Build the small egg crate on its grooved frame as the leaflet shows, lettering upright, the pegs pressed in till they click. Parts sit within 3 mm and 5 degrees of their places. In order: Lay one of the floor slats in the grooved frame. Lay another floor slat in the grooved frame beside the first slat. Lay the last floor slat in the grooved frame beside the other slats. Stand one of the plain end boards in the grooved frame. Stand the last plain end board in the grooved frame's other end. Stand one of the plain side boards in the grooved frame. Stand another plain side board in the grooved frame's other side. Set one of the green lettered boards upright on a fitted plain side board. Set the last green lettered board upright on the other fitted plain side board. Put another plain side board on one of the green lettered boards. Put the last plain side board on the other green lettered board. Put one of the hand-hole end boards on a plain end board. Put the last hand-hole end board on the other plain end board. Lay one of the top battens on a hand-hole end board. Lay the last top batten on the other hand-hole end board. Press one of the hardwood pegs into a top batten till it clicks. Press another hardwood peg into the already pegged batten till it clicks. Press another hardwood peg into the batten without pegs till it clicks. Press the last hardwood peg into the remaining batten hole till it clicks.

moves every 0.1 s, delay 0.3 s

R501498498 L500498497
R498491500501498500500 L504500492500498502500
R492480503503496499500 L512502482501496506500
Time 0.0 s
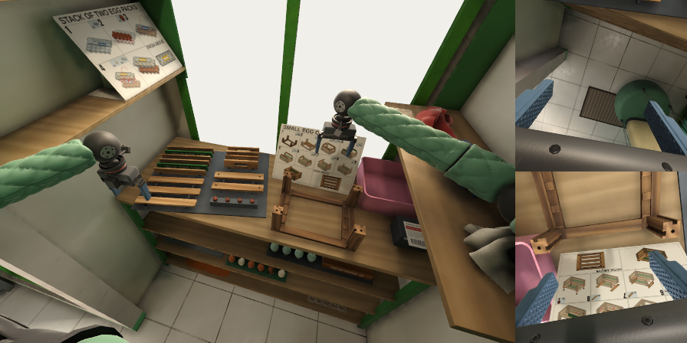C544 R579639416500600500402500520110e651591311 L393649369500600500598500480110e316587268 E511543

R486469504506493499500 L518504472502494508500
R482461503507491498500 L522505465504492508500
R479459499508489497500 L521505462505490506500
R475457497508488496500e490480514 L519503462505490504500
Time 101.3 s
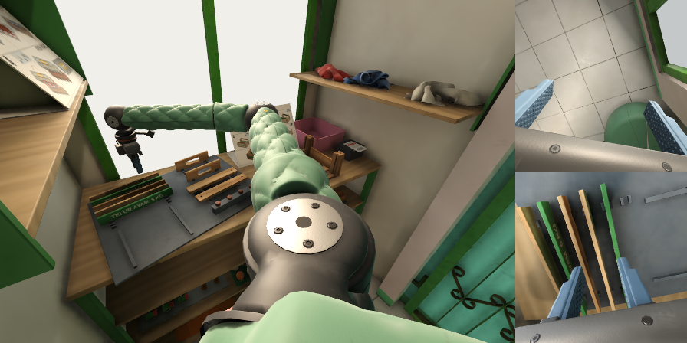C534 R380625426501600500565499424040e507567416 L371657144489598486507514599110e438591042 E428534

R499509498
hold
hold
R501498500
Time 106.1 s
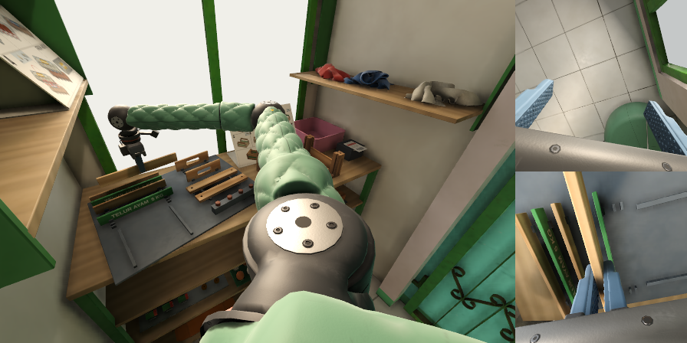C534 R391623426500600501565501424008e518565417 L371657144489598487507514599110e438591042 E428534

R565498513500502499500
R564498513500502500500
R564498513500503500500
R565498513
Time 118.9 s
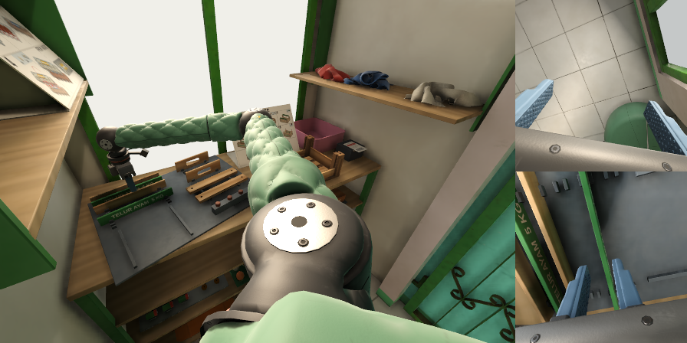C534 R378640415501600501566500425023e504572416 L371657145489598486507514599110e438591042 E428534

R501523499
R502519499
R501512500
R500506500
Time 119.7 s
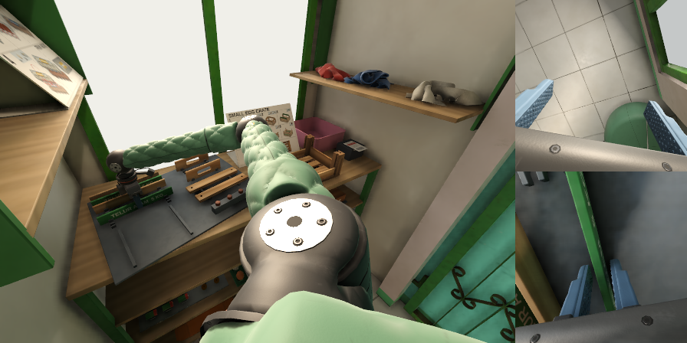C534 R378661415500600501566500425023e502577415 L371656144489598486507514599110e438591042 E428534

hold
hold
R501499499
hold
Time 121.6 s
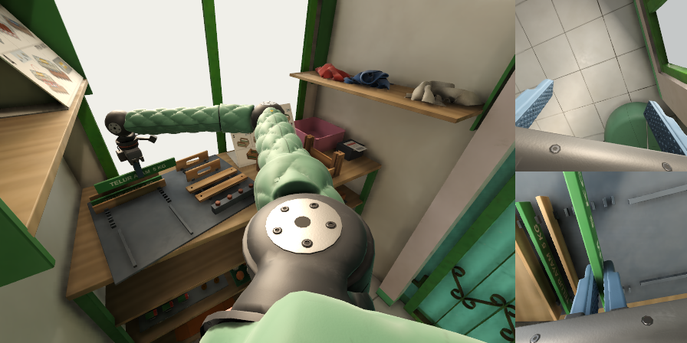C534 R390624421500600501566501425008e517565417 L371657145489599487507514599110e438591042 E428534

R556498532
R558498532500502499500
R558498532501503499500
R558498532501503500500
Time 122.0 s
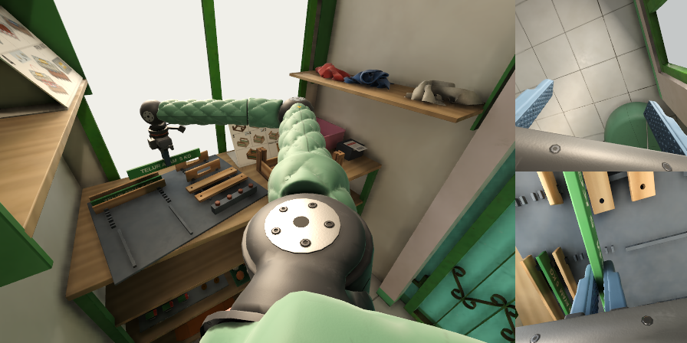C534 R414621435500600500563500422008e539562415 L370656144489598486507514599110e438591042 E428534

R557498531500502500500
R559498532500503500500
R556498532500503500500
R557498533e530496488
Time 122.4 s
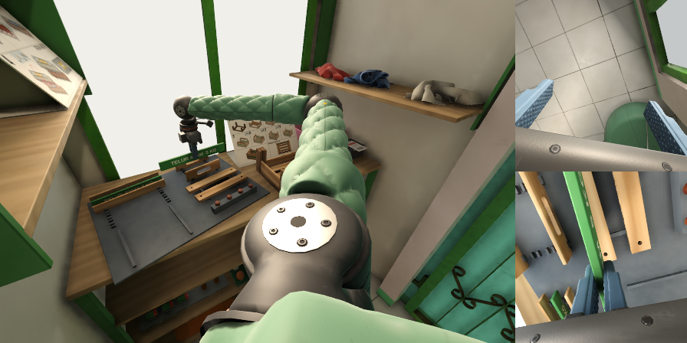C534 R439622450500600500560500420008e559557411 L370656144489598486507514599110e437591042 E428534

R557497531501502499500
R557497531501503499500
R557499531500503500500
R558498533500503500500
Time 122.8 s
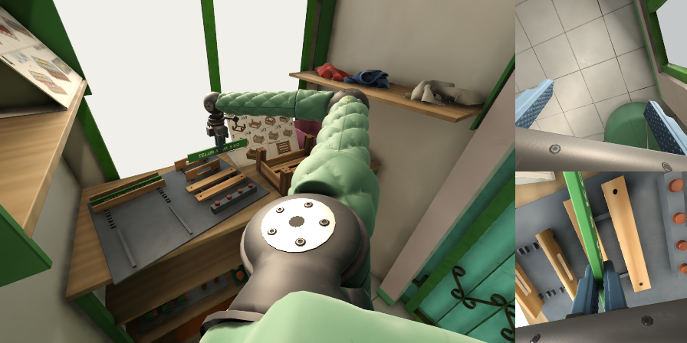C534 R464622464500600500557500418008e575554405 L370657144489598486507514599110e437591042 E428534

R558497532e519498489
R557497531501502500500
R557498532501503500500
R557498532
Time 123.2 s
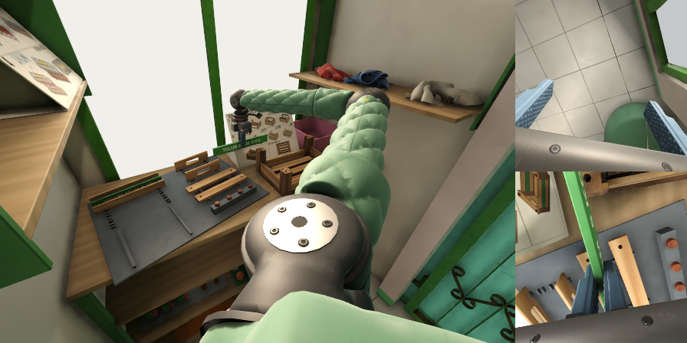C534 R489622479500600500554500416008e585551399 L370657144489598486507514599110e437592042 E428534

R554498530500502499500
R551499528500502499500
R545500524501502500500e502504499
R536501519
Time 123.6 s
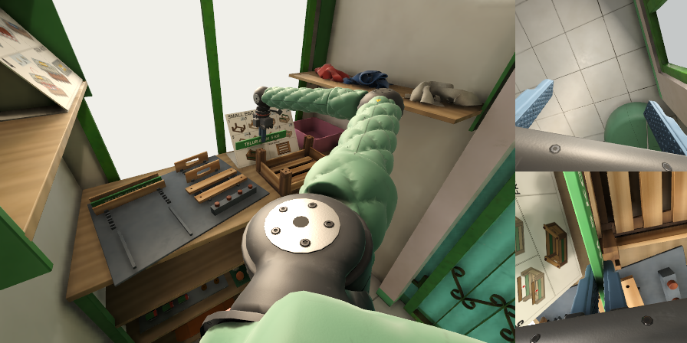C534 R513623493500600500551500414008e591551395 L369658144489598486507514599110e437592042 E428534

R524503512
R514505506
R506503502
R501499500
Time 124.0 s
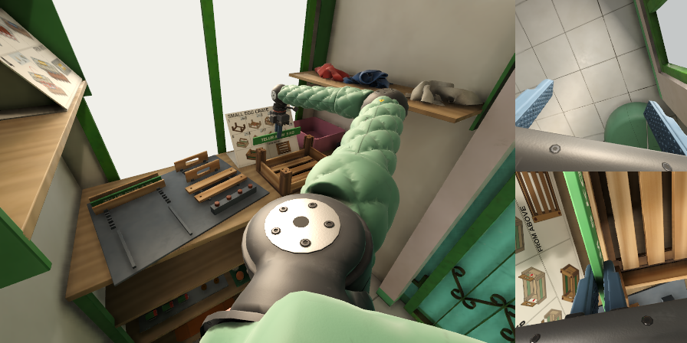C534 R532623504500600500549500413008e593551394 L369657144489598486507514599110e437592042 E428534

hold
hold
hold
hold
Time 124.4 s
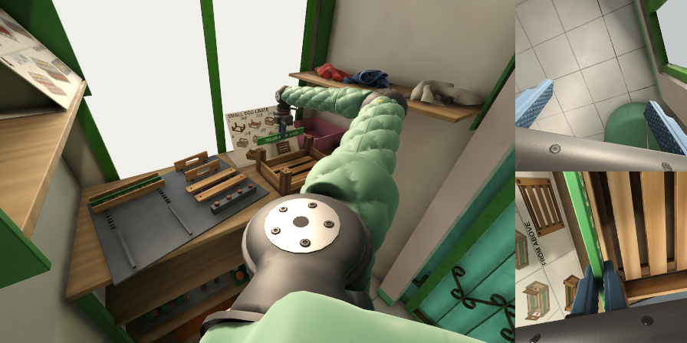C534 R536625506500600501549500413008e593551394 L369657144489598486507514599110e437592042 E428534

hold
R500497498
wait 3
R511500504501501499500
R521502509501501497500
R519505508501500498500
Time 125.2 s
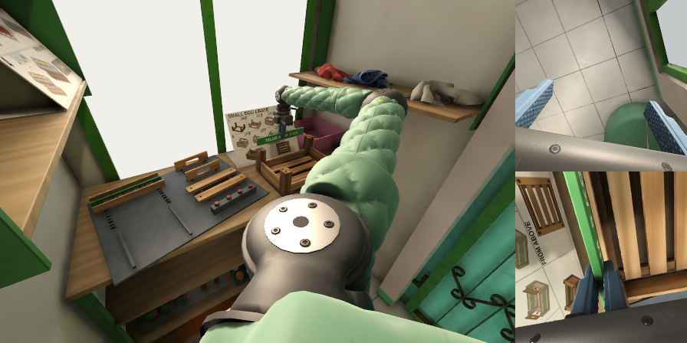C534 R536625506500600501549500413008e593551394 L369657144489598486507514599110e437592042 E428534

R510507504
R505507501501500499500
R502506499
R500503498
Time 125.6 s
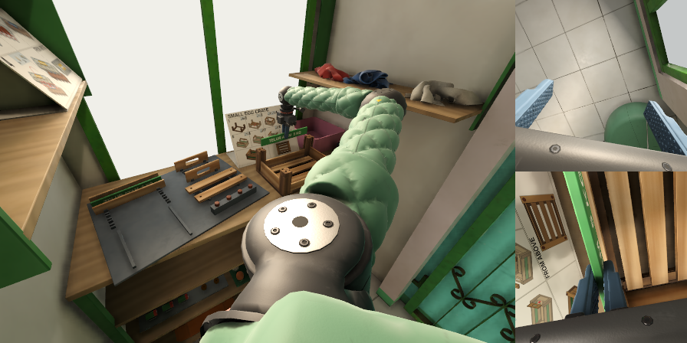C534 R541626508503600501548500412008e592551395 L369657144489598486507514599110e437592042 E428534

R499502498
R500502498500500501500
R500502498499500502500
R500501498499500502500
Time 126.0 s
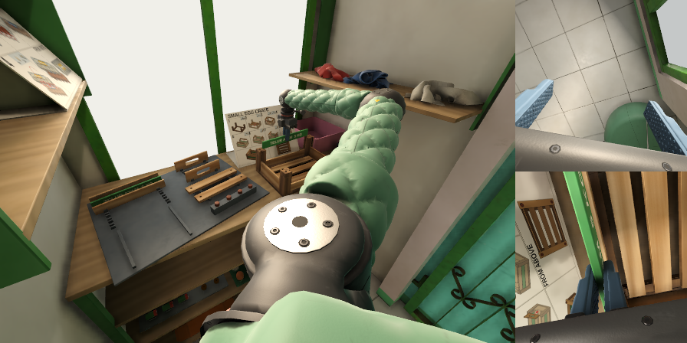C534 R543630509504600502548500412008e592551395 L369657144489598486507514599110e437592042 E428534

R500501499499500502500
hold
hold
R500498498500500500500
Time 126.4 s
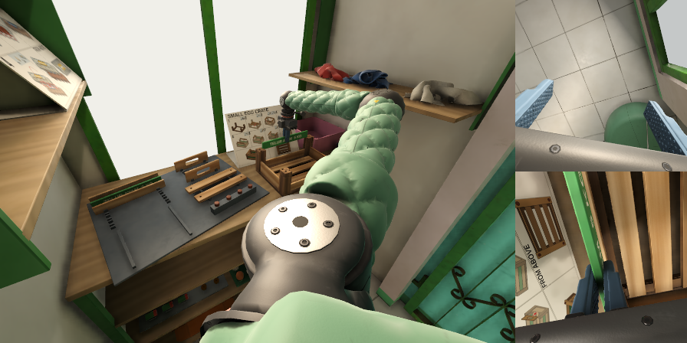C534 R542632509502600501548500412008e591552395 L369657144489598486507514599110e437592042 E428534

hold
R500499498
R501508499
R501519500500500500500
R501527500
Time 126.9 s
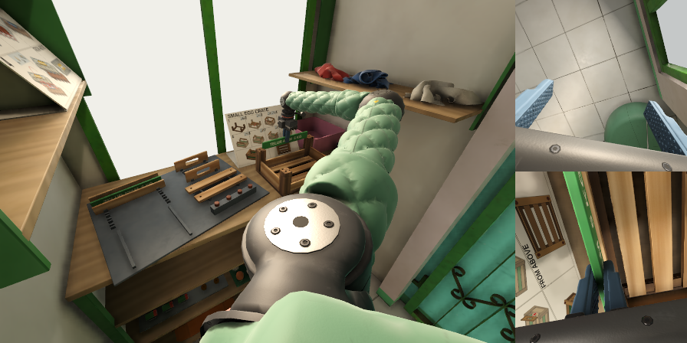C534 R542632509500600501549500413008e591552395 L369657144489598486507514599110e437592042 E428534

R501528499
R501524499
R501518499
R501512499
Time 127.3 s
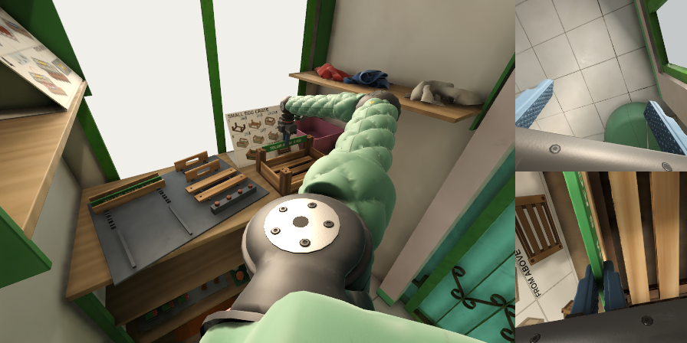C534 R543638509500600500549500413008e589553396 L369657144489598486507514599110e437592042 E428534

R501506499500500500514
R500502498
hold
hold
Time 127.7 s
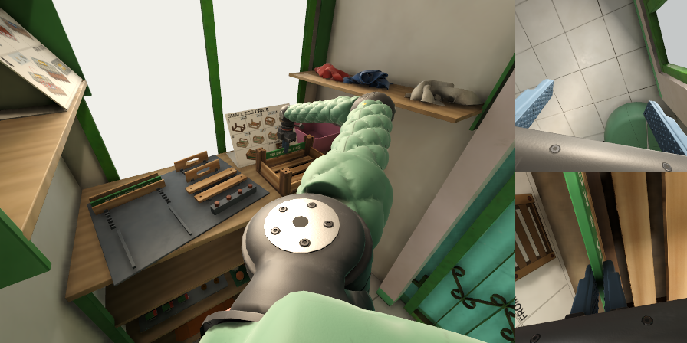C534 R543649509500600500549500413008e587554398 L369657144489598486507514599110e437592042 E428534

hold
hold
R500483499
R501467499e507500496
R502453499
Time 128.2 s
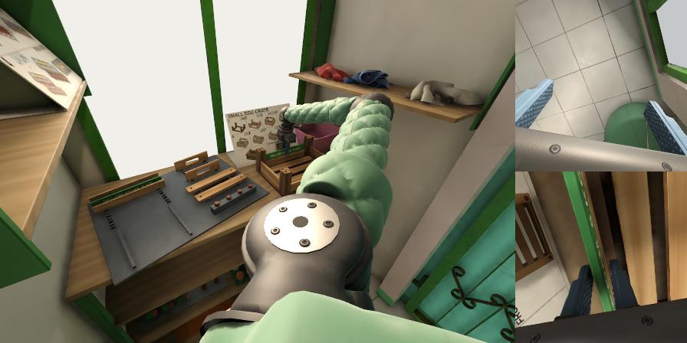C534 R543651509500600500549500413022e587554398 L369657144489598486507514599110e437592042 E428534

R498447497500500500518
R480454490
R460464483500499500500
R448480479
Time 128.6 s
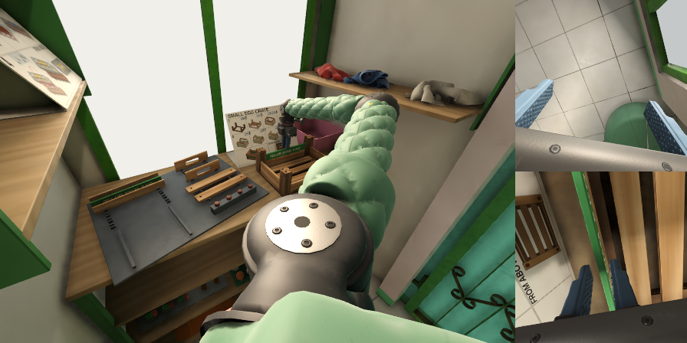C534 R543639509500600500549500413022e590553396 L369657144489598486507514599110e437592042 E428534

R442490477500498500500
R441496476
R441498475500498501500e484506510
R441498474499498501500e481507511
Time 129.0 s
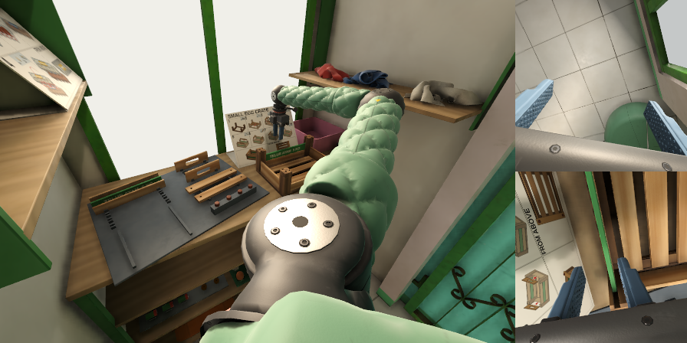C534 R528624504500600501549500413040e591551396 L369657144489598486507514599110e437592042 E428534

R442497475499498500500e477507513
R440498474500498500500
R440498475500498501500
R440499474500497500500
